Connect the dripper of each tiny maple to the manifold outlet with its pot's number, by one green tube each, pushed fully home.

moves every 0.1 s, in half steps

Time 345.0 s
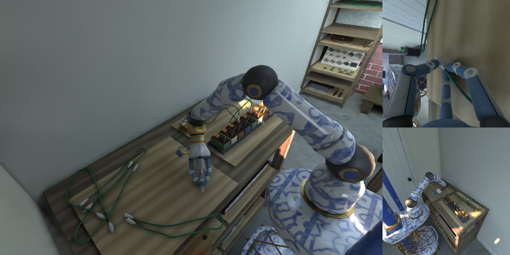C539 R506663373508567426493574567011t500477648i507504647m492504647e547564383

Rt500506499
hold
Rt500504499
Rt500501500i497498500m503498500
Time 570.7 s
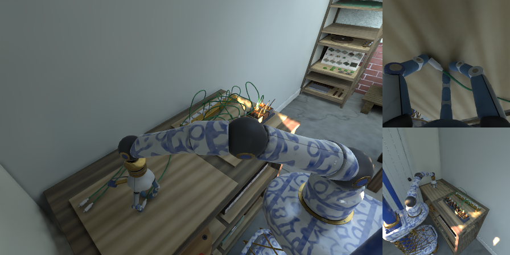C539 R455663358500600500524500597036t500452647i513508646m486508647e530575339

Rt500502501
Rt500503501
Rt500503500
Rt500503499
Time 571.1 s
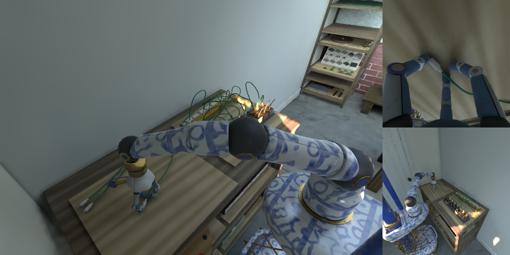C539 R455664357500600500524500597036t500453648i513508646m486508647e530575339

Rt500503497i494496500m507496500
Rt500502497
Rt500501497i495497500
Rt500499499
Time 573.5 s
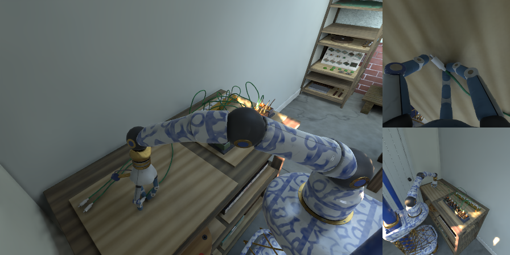C539 R455663358494597475523525594026t500453646i508504647m492505647e531573349

R503502512431500516500
R501502512433500516500
R501502508445500515500
R501502506459500512500
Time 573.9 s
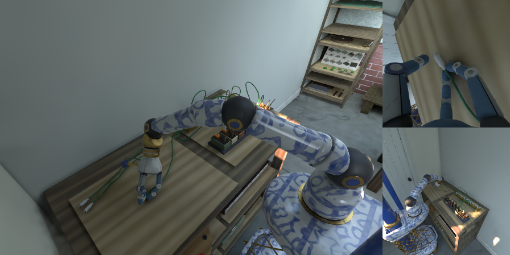C539 R455663359485576436518566573026t500453646i508504647m492505647e531580369

R502500504476500506500
R502500504488500503500
R500498500494500502500
hold
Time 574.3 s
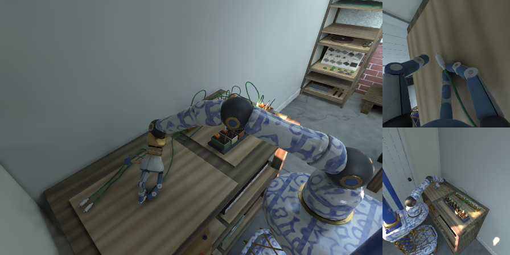C539 R455663359483567428515574566026t500453646i508504647m492505647e532583374

R500500500
hold
R500500500500502498500
R502500500500510498500
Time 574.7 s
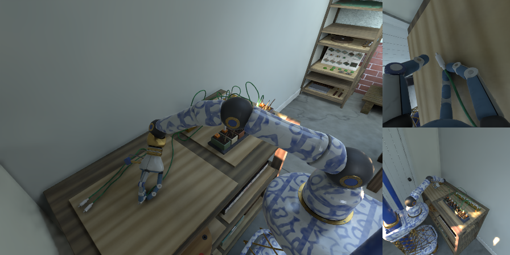C539 R455663359482567428515574565026t500453646i508504647m492505647e532583374

R502498500502520500500
R504498500502528502500
R504498498500532500500
R502500500498526500500
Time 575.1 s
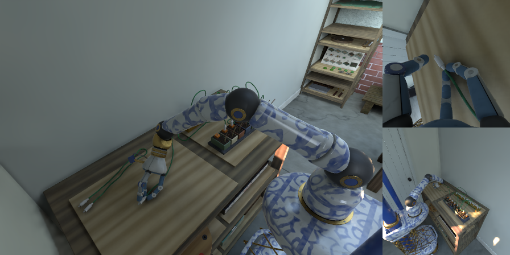C539 R455663359470567432527574561026t500453646i508504647m492505647e535574373

R502500500500518500500
hold
R502498500500502500500
hold
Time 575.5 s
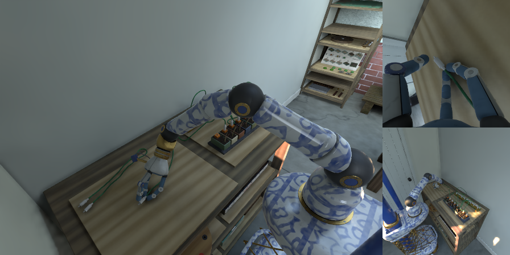C539 R455663359464567435532574559026t500453646i508504647m492505647e537571373

hold
R500500500
Rt500508500
Rt500503502
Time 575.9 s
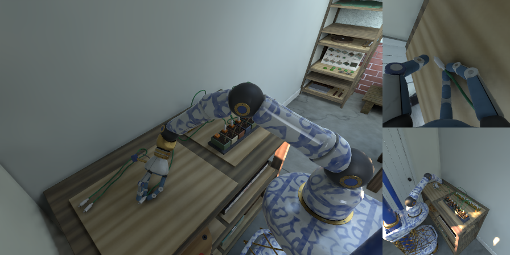C539 R455663359464567435532574559025t500455647i508504647m492505647e537571373

Rt500503502
Rt500504502
Rt500506501
Rt500507500
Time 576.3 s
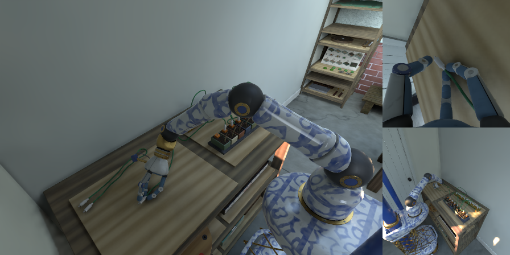C539 R455663359464567435532574559021t500461649i508504647m492505647e537571373

Rt500508500
Rt500508500
Rt500508500
Rt500508499
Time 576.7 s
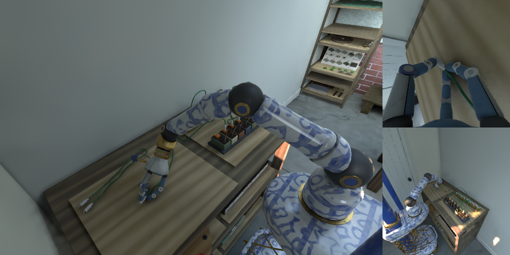C539 R455663359464567435532574559015t500471649i508504647m492505647e537571373

Rt500509499
Rt500509498
hold
Rt500506498
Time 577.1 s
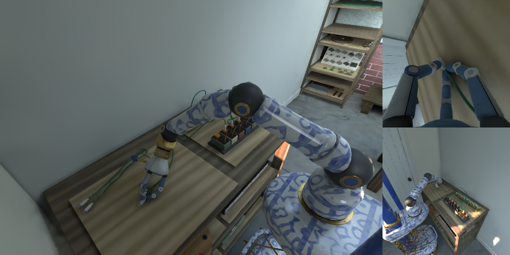C539 R455663359464567435532574559008t500481647i508504647m492505647e537571373

Rt500507498i498500499m501499499
Rt500501500i497498500m503498500
Rt500502499i497498498m504497498
Rt500505498i491495495m509494495
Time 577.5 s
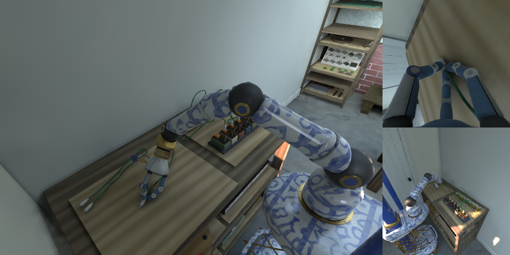C539 R455663359464567435532574559006t500483647i507504647m493504648e537571373

Rt500511495i486492491m514492491
Rt500511495i485492490m515492490
R500498500i486493491
R500496500
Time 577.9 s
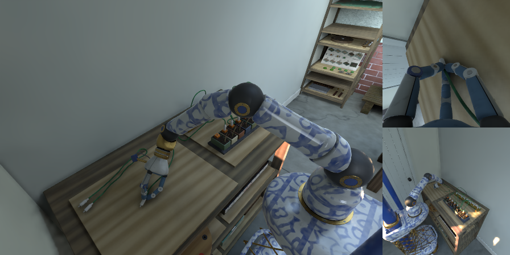C539 R455663359464567435532574559001t500486645i506502646m494503646e537571373

R500492500
R500490500
R500490500
R500490500
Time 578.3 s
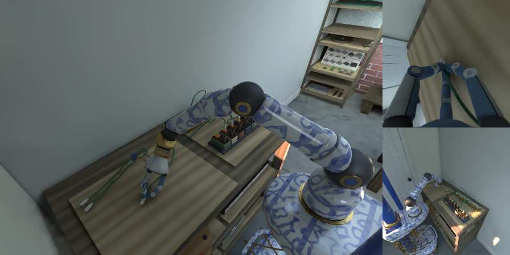C539 R455661359464567435532574559001t500487645i506502646m494503646e537570373

R500492500
R502494500
hold
R500498500
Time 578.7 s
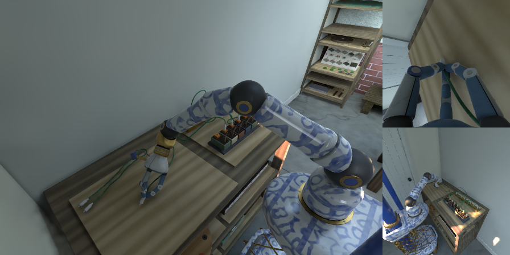C539 R455660359464567435532574559001t500487645i506502646m494503646e538570373

hold
hold
R507482511504498502500
R512460527508494503500e513472493
R520436544515490507500
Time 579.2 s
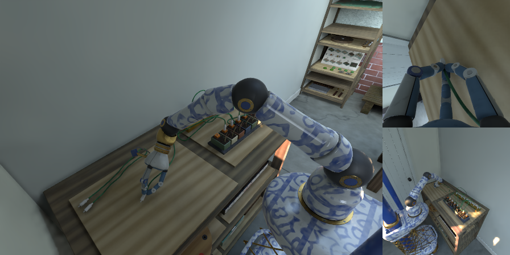C539 R456657361464568436531574560001t500487645i506502646m494503646e539567372

R523420558519488508500
R528406566521486508500
R530400570523484508500
R530400572523482508500
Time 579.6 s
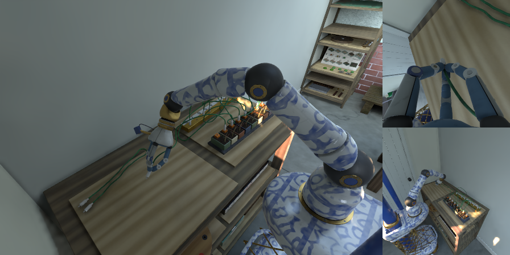C539 R462638375466575444519564574001t500487645i506502646m494503646e547557372

R530400572523482508500
R530402574523480506500
R530406576525480506500
R533418582527478506500
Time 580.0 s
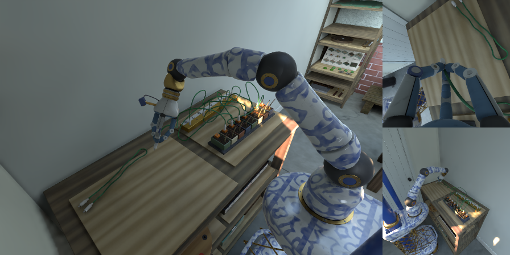C539 R468617391469582453505551586001t500487645i506503646m494503646e553551373

R537432587527476506500
R540452597529472506500
R541468601531472505500
R541482603531470505500
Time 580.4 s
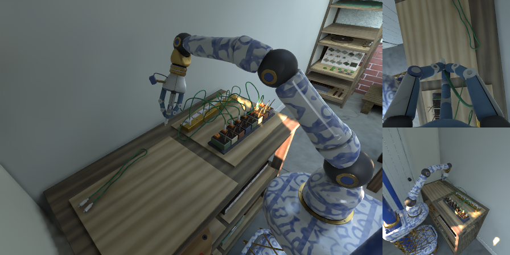C539 R476607409472589464488534593001t500487645i506503646m494503646e555552379

R543494603530470503500
R543500603530468501500
R543500603532468499500
R543500603532468499500
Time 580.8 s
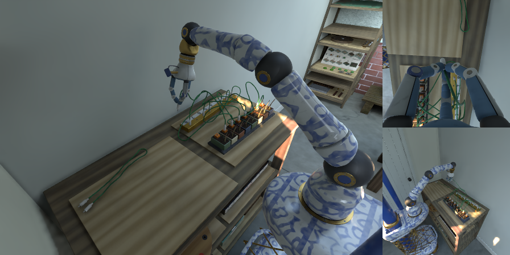C539 R486605434477595480463510592001t500487645i506502646m494503646e556557388

R545502603530468497500
R550506596530468495500
R550516592530468495500
R541542587526472496500
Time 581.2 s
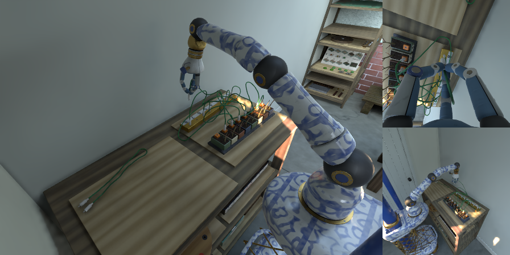C539 R497607455482598496442492581001t500487645i506502646m494503646e558562395

R529572586522476494500
R516600567518482494500e489526513
R508616544512488497500e486518501
R506618524508492499500
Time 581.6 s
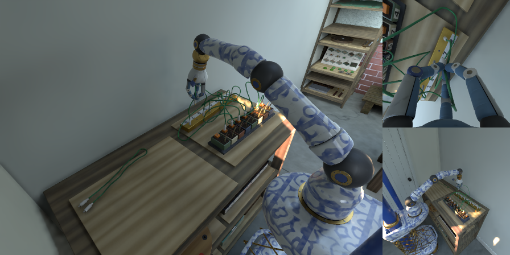C539 R501626470485599505431486571001t500487645i506502646m495503646e557568399

R505608516504496500500
R502578506
R500548502502500500500
R500522500
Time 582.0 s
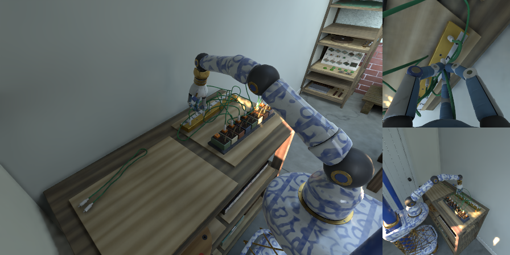C539 R502644472485599507429485569001t500487645i506502646m495503646e556570400

R500510500
hold
R500502498
hold
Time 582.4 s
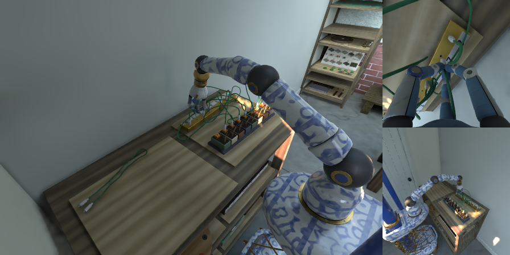C539 R502645472485599507429484569001t500487645i506502646m495503646e555571400

R500500500
hold
hold
R500506496506500496500
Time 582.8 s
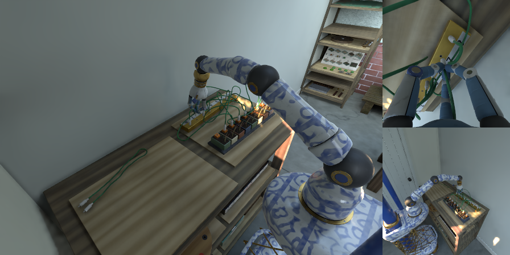C539 R502645472485599507429484569001t500487645i506502646m495503646e555571400

R499512494509500493500
R497512492511500491500
R500512496509500493500
R500510498506500496500
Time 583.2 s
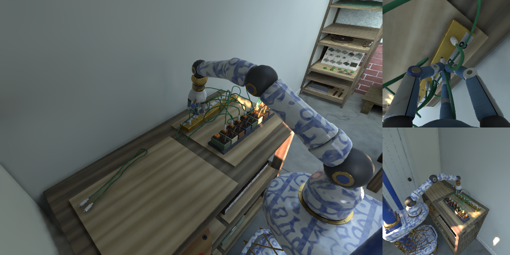C539 R502648471490598515428483567001t500487645i506502646m495503646e553569396

R502510502
R500510504
R500508504
R500506504
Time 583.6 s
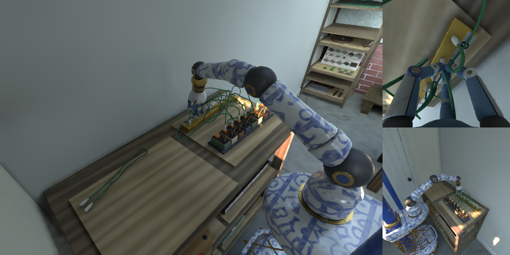C539 R502650472491598515428483567001t500487645i506502646m495503646e552570396

R500506504
R500508502494500497500
R502508500487500493500
R502508498485500491500
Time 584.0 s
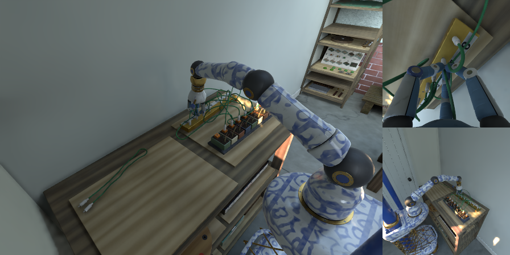C539 R503650472494599510428489568001t500487645i505502646m495503646e552574399

R502508496485500493500
R502508496490500495500
R502508498494500497500
hold
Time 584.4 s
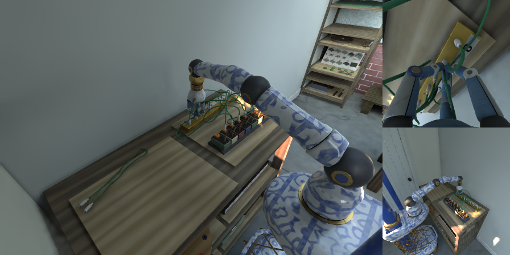C539 R503650471497600504427495569000t500487645i505502645m495503646e552581403

hold
hold
hold
R500506502
R498508504
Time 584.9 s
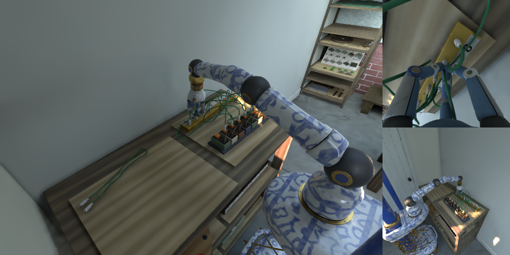C539 R503650471497600504427495569000t500487645i505502645m495503646e552581403

R498512504
R500518500
R500524500
R500528500498500498500
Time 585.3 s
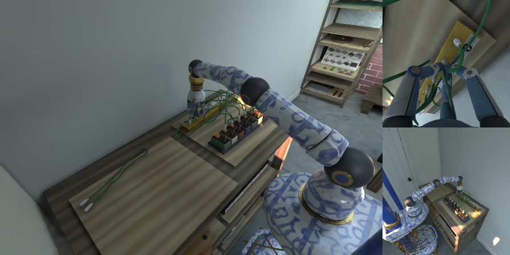C539 R502651472497600504427495569000t500487645i505502645m496503646e552583404

R500530500
R502534500
hold
R500530502t500508496i488493493m512492492
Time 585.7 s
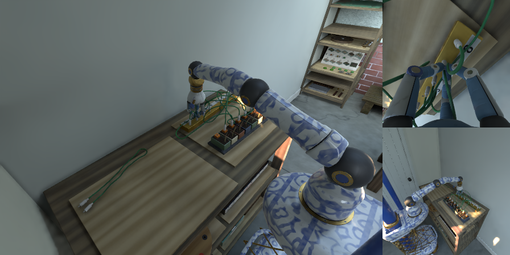C539 R502653472497600504427496569000t500487645i505503645m496504645e552584404

Rt500506498i490495495m510493495
Rt500504499i493496497m507495497
Rt500503499i494497498m506496497
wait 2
R500510500
R500498500
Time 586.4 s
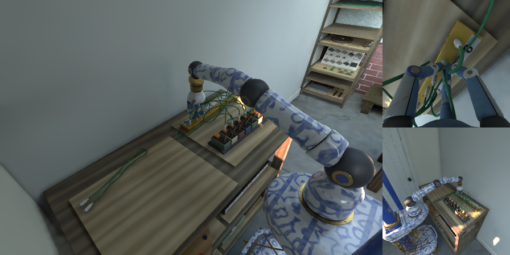C539 R503653472498600503427496569001t500486645i505503645m496503645e552584404

R500494500
R500492500t500506498i492496496m508495496
Rt500507497i491495494m509494494
Rt500508497i490495494m510494494
Rt500509496i489494493m511493493
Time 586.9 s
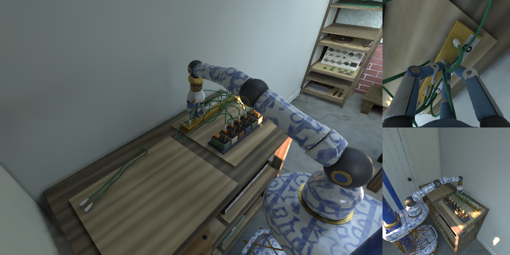C539 R502652472498600503427496569001t500485646i505502646m495503646e552584404

Rt500510496i488494492m512493492
Rt500510495i487494492
R502498500t500503497i496498495m504497495
R502502500t500491500i511507500m488506500
Rt500483501i522513501m478512501
R500498498t500483501i524514502m476514502
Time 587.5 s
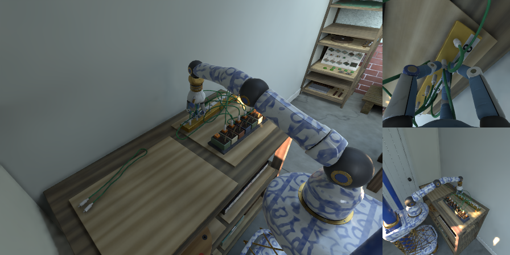C539 R503652472498600503427496569019t500477646i513507645m487507646e552584404

R500496500t500490500i521512501m484509501
R500490500t500497500i515509500m490506500
R504472498m494503500
R505450494
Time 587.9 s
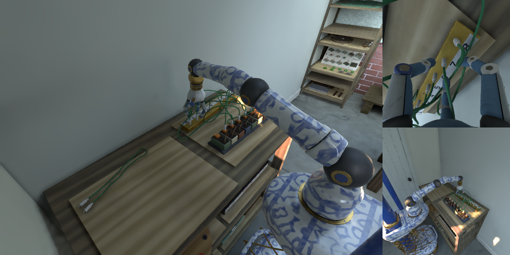C539 R503649472498600503427496569054t500468647i533520646m471517646e552583404

R509422487i502501500
R512398481i500499500m501500500
R518380474i496497501m503499500
R524376470i494496501
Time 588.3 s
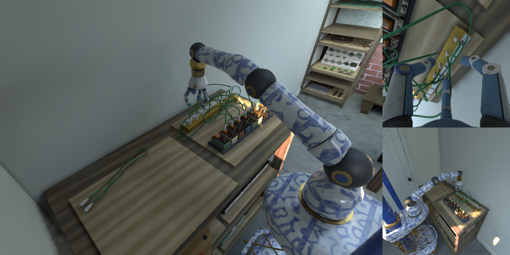C539 R505629468498600503427496569055t500468647i534520646m470518646e555572400

R526386470i494497500m502499500
R524402470i496498500m501499500
R518428476
R513456485i499499500
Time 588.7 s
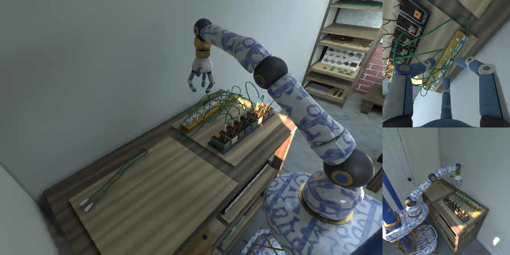C539 R510608462498600504427496568049t500468647i529517647m472516646e559562396

R507480493
R502494498
hold
hold
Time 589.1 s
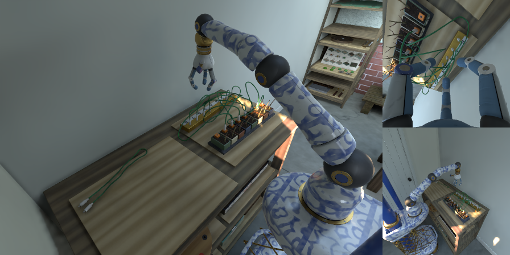C539 R511605461498600503427496568049t500468647i528516647m472516646e559561396

hold
hold
B500502500
B500509500
B500519500
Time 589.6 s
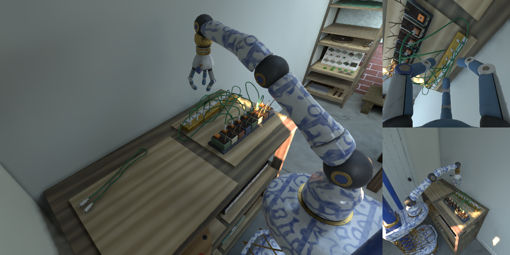C539 R509605460498600503427496569049t500468647i528516647m472516646e558562395

B500528500
B500536500
B500543500
B500549500
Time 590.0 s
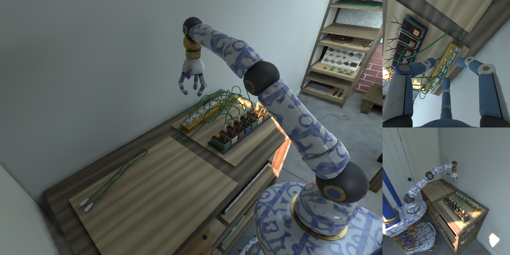C539 R498605448498600503427496569049t500468647i528516647m472516646e548562384

B500552500
B501553500
B501552500
B500550500
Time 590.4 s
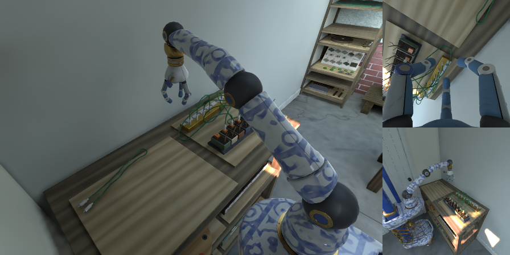C539 R482605432498600503427496569049t500468647i528516647m472516646e533562369

B500546501
B500540501
B500532500
B500523499
